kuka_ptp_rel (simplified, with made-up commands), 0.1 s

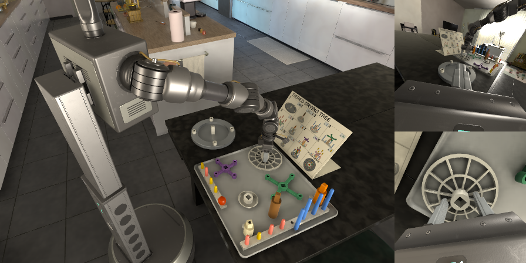R joints 66 21 -127 34 -43 19 -3, 586 -397 825, 0 0 -100, -85 -53 0, 60. L joints 15 38 -30 73 -49 44 12, 482 209 988, 30 -95 0, -95 -30 0, 0. Torso joints 934. Base. Camera -272 -827 1753, 52 57 -64, 71 -70 -5

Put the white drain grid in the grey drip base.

R: PTP_REL {A1 0.00, A2 0.06, A3 0.03, A4 0.12, A5 0.01, A6 -0.08, A7 0.00}
R: GRIP(20.3)
L: PTP_REL {A1 -0.04, A2 0.01, A3 0.03, A4 0.06, A5 0.01, A6 -0.02, A7 0.01}
L: GRIP(0.4)
